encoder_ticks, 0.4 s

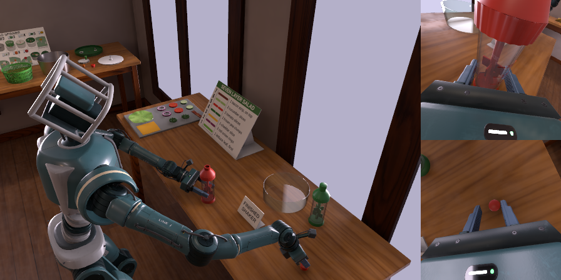R joints 58 53 -68 52 -112 46 18, 617 -528 855, 49 -14 -86, -28 -96 0, 43. L joints 47 31 -82 84 -146 1 19, 532 -19 855, 53 -79 -32, -83 -55 -1, 58. Torso joints 437. Base. Camera -122 -1078 1961, 44 70 -55, 84 -54 -2
2712,2646,1278,2637,772,2575,2256,43,2582,2399,1110,3004,390,2054,2270,58,437,0,0,2048

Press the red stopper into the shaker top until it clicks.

2696,2602,1282,2550,793,2536,2202,42,2581,2399,1112,3004,389,2053,2269,48,437,0,0,2048
